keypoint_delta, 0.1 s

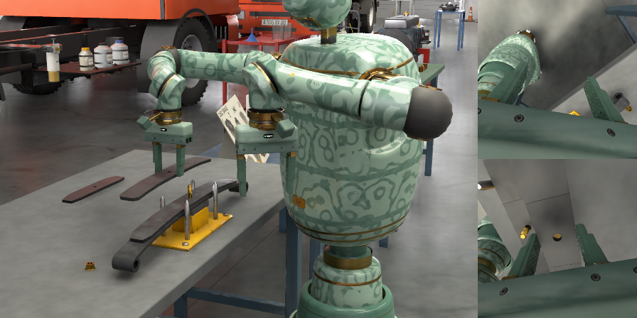R -173 466 1709, -1 100 0, -92 -1 40, 50. L 51 391 1304, 1 100 1, -99 1 -15, 79. Base. Camera 619, 0 25 97, 100 0 0

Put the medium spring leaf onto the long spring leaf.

R525498489491501505509501496 L501500500 B500500500
